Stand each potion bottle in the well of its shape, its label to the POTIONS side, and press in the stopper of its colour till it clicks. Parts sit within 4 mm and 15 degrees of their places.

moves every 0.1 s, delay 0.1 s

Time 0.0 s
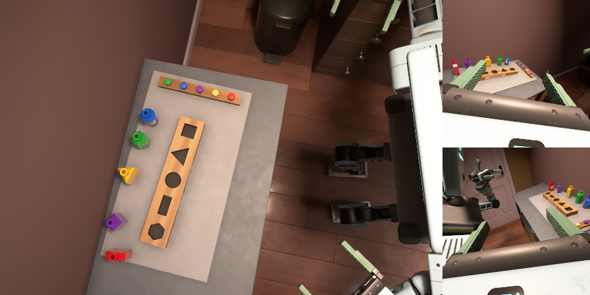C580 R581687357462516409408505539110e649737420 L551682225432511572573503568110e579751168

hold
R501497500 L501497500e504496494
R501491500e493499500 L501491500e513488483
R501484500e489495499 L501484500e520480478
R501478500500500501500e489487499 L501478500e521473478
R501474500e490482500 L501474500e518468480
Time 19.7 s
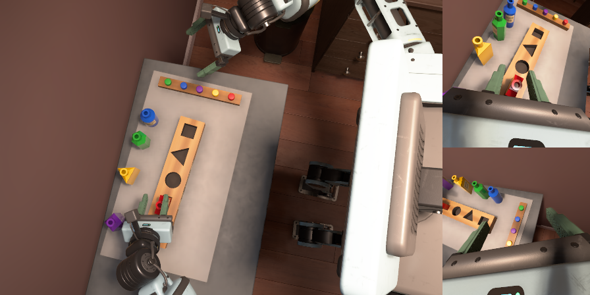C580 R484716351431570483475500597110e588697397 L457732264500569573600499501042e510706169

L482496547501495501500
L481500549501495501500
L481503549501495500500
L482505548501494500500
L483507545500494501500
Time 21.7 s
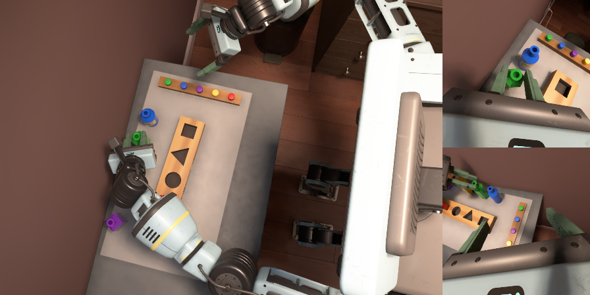C580 R484716352431570483475500597110e588697397 L442743304488567573599500516031e509705216

L500500500500500500469
hold
hold
hold
L500499500
L500494500
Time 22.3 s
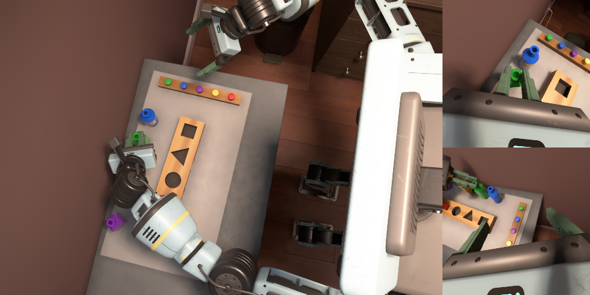C580 R484716352431570483475500597110e588697397 L442743304488567573599500516020e509705216

L499488500500499500500
L499481499500494500500
L500477497500489500500
L501474492500485500500
L502472488500482500500
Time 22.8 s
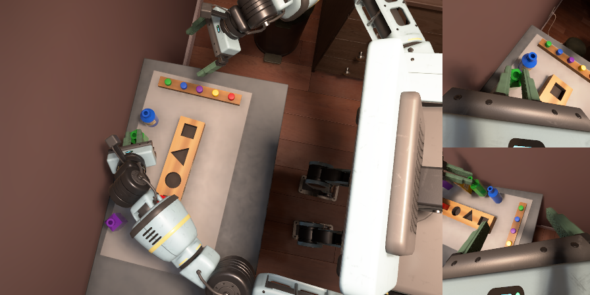C580 R484716352431570483475500597110e588697397 L441734303480567571596500527020e506701207

L503473484500481500500e494479468
L503474482500482499500e496477473
L503476479500482499500e498478475
L503479477500481500500
L504481474501481500500
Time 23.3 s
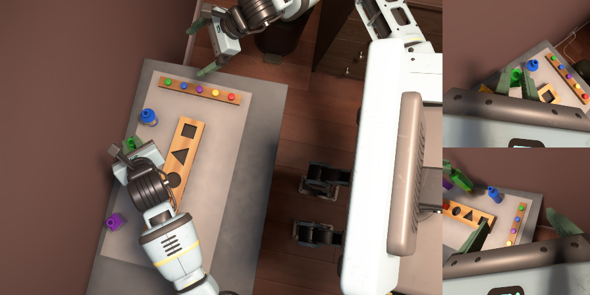C580 R484716352431570483475500597110e588697397 L443720293457568560582501558020e504690192

L504483473500481499500
L504484472500481499500
L505486472500482500500
L505489470500482500500
L505490469500481500500
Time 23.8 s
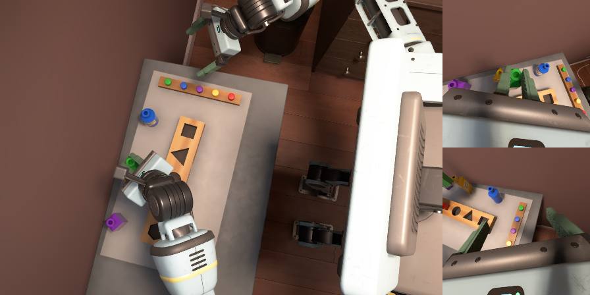C580 R484716352431570483475500597110e588697397 L446712278439567542557500582020e505684182

L505493469500481500500
L505495468500481500500
L506497468500482500500e503491488
L506500468500482500500e503492489
L506503468499481500500e502498492
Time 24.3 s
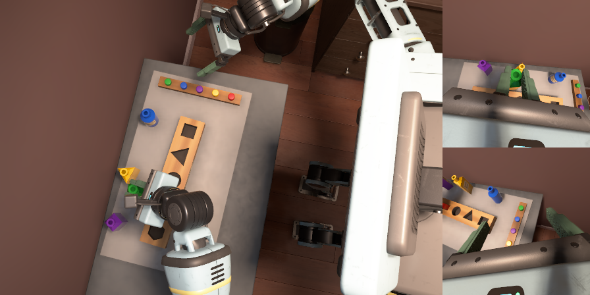C580 R484716352431570483475500597110e588697397 L449709261428567519526500597020e507680175

L506507469499481500500e501502495
L506511470500482500500e501503495
L505514471500482500500
L505518475500482500500
L504522478500481500500
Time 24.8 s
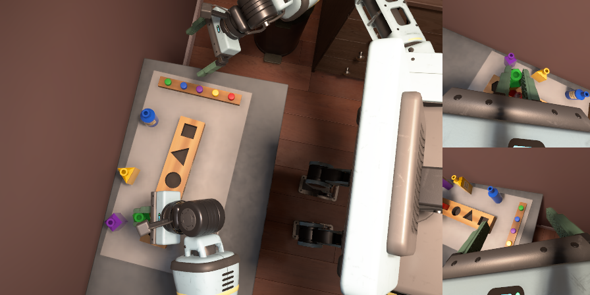C580 R484716351431570483475500597110e588697397 L452714244426567494491500600020e507683173

L504526483500481500500
L503527487500482500500
L502527491499484499500e497506514
L502523495499486500500e497499515
L501517497500490500500e497500514
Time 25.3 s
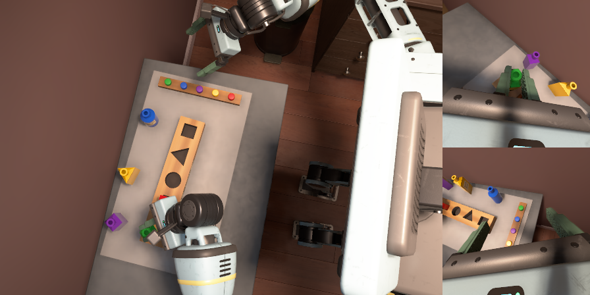C580 R484716351431570483475500597110e588697397 L453728237433567470459500591020e506687179

L501512499500493500500
hold
L500501500
hold
hold
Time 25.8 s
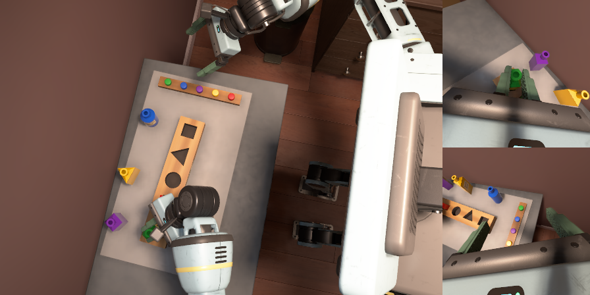C580 R484716352431570483475500597110e588697397 L454733236435567464451500587020e505688181

L500502500
L500504500
L501507500
L501509500
L500510500
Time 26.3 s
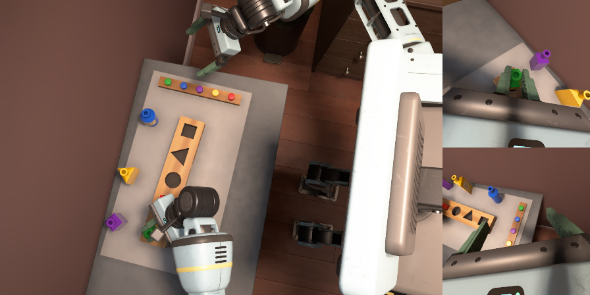C580 R484716352431570483475500597110e588697397 L454735236435567464451500587020e505690181

L500510500
L500508501
L500506500
hold
hold
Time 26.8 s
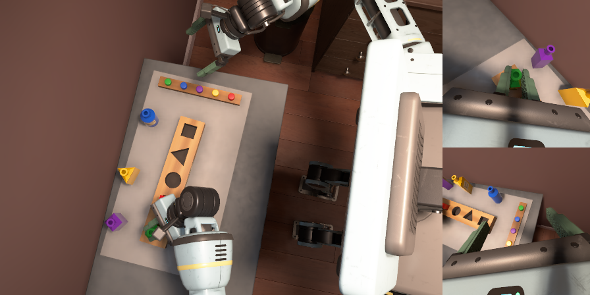C580 R484716352431570483475500597110e588697397 L453740236435567464452500588020e505692181

hold
L500500500500500500522
hold
hold
hold
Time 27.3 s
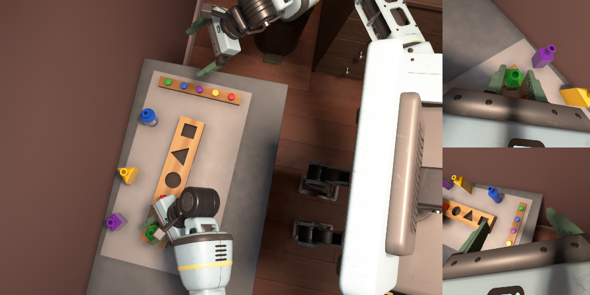C580 R484716352431570483475500597110e588697397 L453740236435567464452500588042e505692181

L500496500
L500490500
L493487502
L479489505500501500500
L465492509
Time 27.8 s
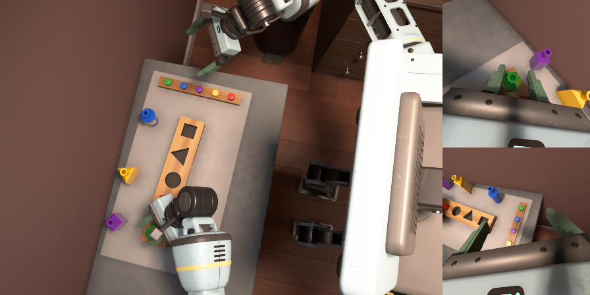C580 R484716352431570483475500597110e588697397 L450735237435567464452500588042e505690183

L455497511500502500500
L455501511
L459505509500502501500
L469507508
L479509505
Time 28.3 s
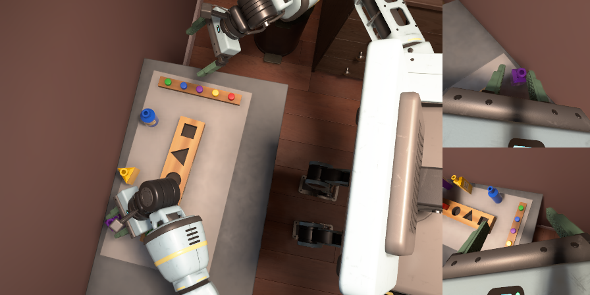C580 R484716352431570483475500597110e588697397 L428736242434567466454500589042e504692195

L489508503
hold
hold
L500500500
L499500500500501500500
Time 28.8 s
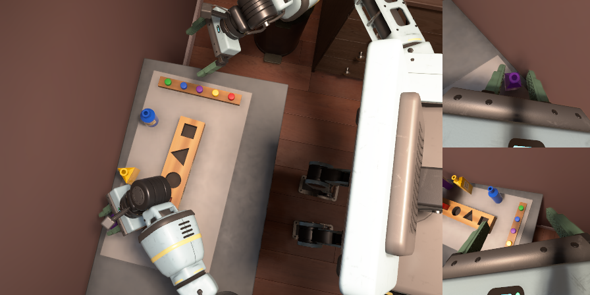C580 R484716351431570483475500597110e588697397 L425738242434567466454500589042e504693198

hold
hold
L501507500
L501514500500500500489e500504503
L500514500
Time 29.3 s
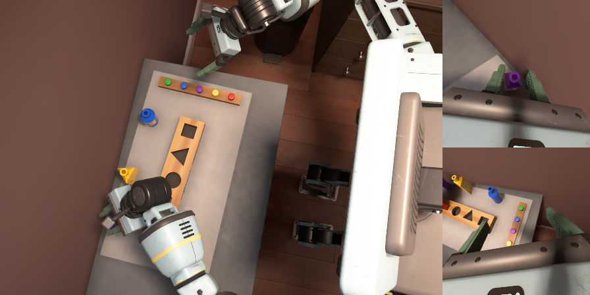C580 R484716352431570483475500597110e588697397 L425741242434567466455500589035e505694198

L500508500
L500505500
hold
hold
L501499500500500500469
hold
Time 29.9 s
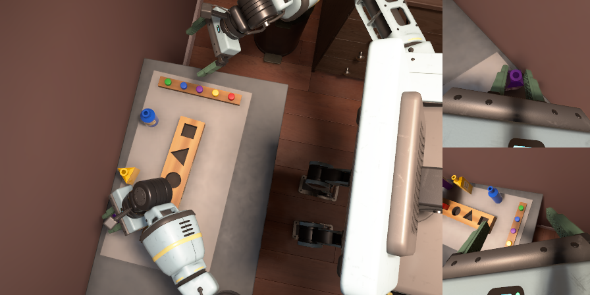C580 R484716352431570483475500597110e588697397 L425743242434567466455500589031e505695198

hold
L499500500
L499499500
L500494500
L501488500500501501500
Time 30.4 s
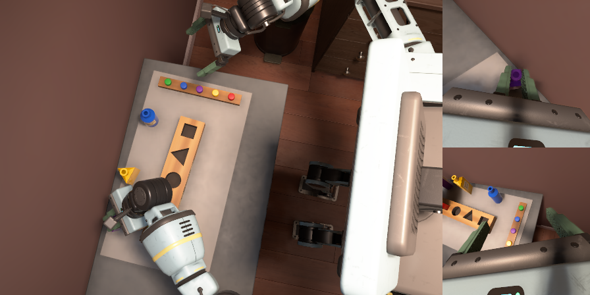C580 R484716352431570483475500597110e588697397 L425743242434567466455500589020e505694198

L501484501500506501500
L501483502500511500500
L502481505500515499500
L504479507500518500500
L507480510500519500500
